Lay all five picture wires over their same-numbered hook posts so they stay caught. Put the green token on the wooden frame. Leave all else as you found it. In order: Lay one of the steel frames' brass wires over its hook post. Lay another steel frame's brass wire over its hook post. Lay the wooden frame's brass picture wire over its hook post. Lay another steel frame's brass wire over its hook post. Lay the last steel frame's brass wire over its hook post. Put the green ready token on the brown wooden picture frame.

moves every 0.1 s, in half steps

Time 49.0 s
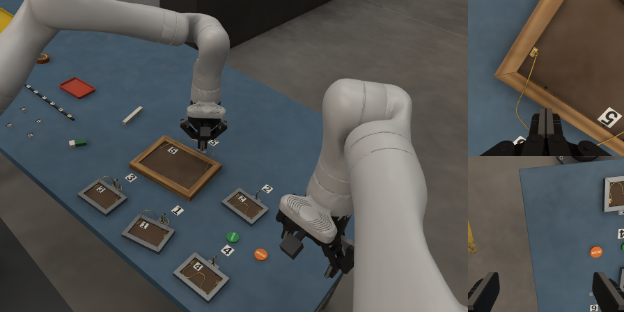C542 R551657352500600500428500570085e545575274 L499694461500600500400500494000e429592439

L426506442
L427518434
L434524431
L446526442
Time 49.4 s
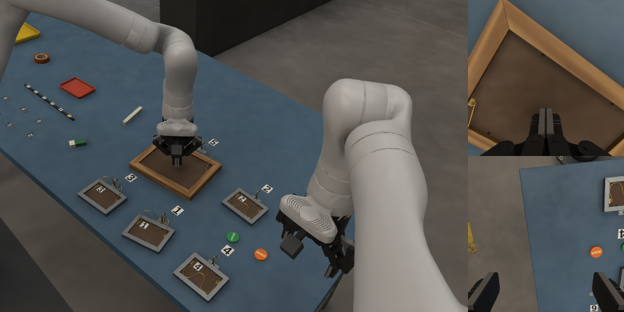C542 R551657352500600500428500570085e545575274 L485698448500600500400500494000e418580433

L462520456
L475510465
L483502476
L494498488
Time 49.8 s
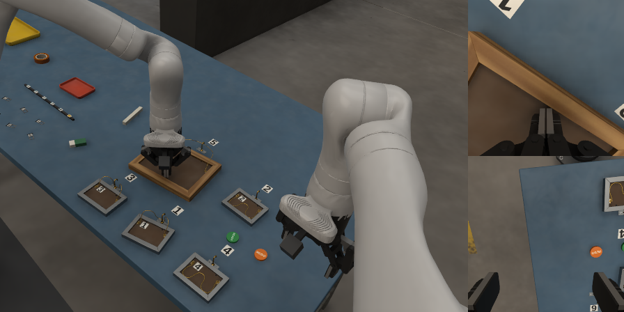C542 R551657352500600500428500570085e545575274 L479700440500600500400500494000e414577429

hold
hold
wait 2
R488502504500516500460 L503470502
R474506509500532500460 L500440507
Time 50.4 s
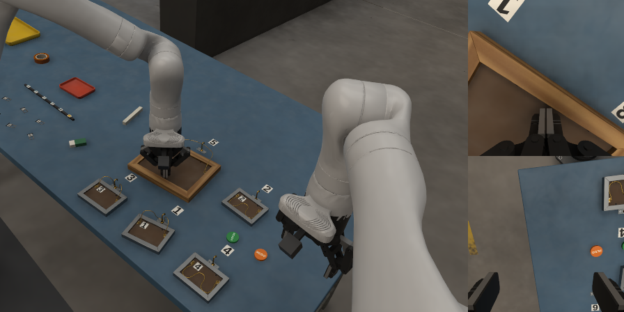C542 R551657352500600500429500571085e544574274 L479700440500600500400500494000e414576429

R461510514500538500460 L480424518
R456514518500538500500 L454436527499500502540
R452518520500538500500 L439438538500500500540
R450522519500538500460 L434444541500500500540
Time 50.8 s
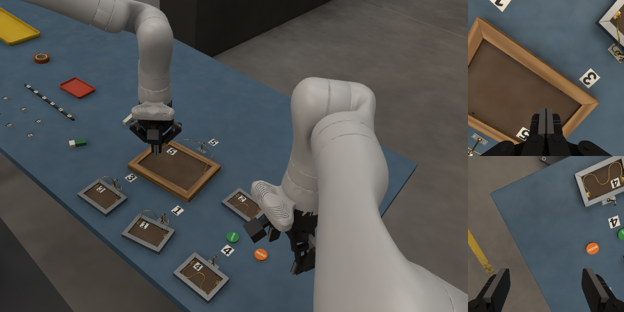C542 R542660355500600500452500588069e537570279 L473685445500600500400500494000e402570426

R451526517500538500460 L430452546499500502540
R450528519503538500464 L428458547499500502540
R453532518503538500500 L425462550500500500540
R453534518502536501500 L425466550500500500540
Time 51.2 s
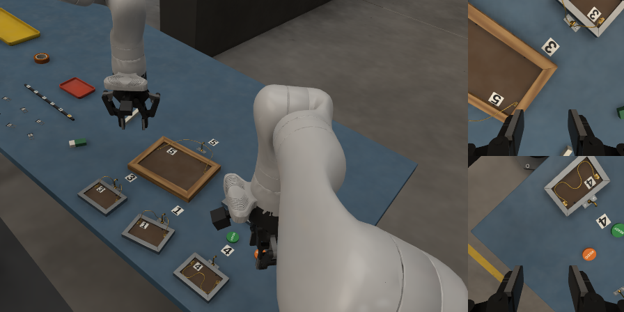C542 R529667360500600500484500599041e531568284 L455673456501600500400501494051e389565422

R457536516500536500500 L433476546499500502535
R455536515500538500500 L445482537
R457538516502538501500 L468490521
R461542514502538501500 L490498507
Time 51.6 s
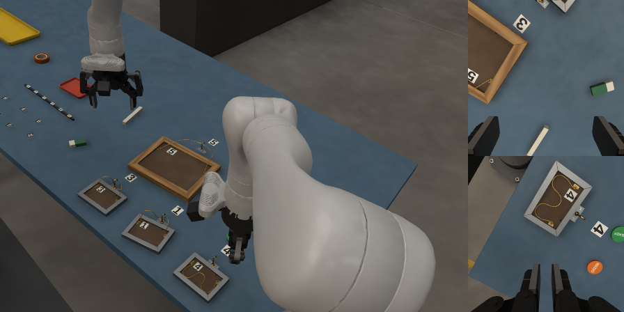C542 R521675363500600499510501600011e528567291 L444669464500600500400500494086e383564420

R464542513503538500500
R462542515503536500500
R465540512500536500500
R470538511500538500500
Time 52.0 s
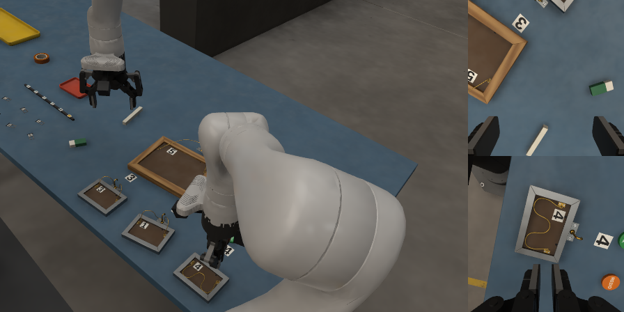C542 R512685366500600499541501591011e525568299 L444669464500600500400500494086e383564421

R476528510503538500500
R484520506503534500500
R492510501500522500500
hold
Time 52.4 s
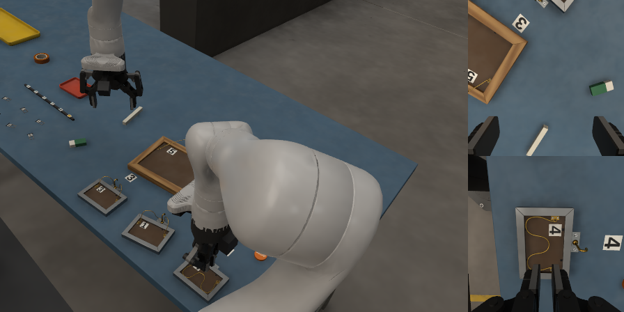C542 R508690368500600499562500578011e523568303 L444669464500600500400500494086e383564421

hold
hold
R498514503
R497528505
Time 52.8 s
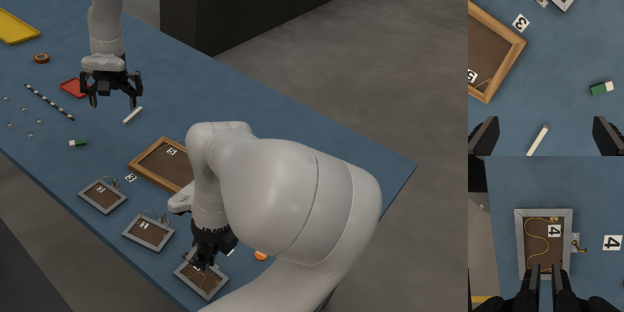C542 R508691368500600500562500578011e523568304 L444669464500600500400500494086e383564421

R496538502
R498538503
R496536502
R499526502
